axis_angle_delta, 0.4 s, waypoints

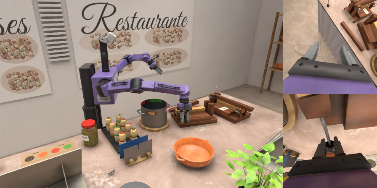R 660 -414 79, 0 -38 -93, 97 21 -9, 27. L 544 210 268, 70 -10 -71, -14 -99 0, 70. Base. Camera 383 -1591 752, -2 93 -37, 100 1 -3

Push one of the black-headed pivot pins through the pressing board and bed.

right position: -0.2 1.3 -0.1; rotation: -1.00 0.03 -0.02 0.4; gripper: 1.7
left position: 0.0 0.0 0.0
base: 0.0 0.0 0.0
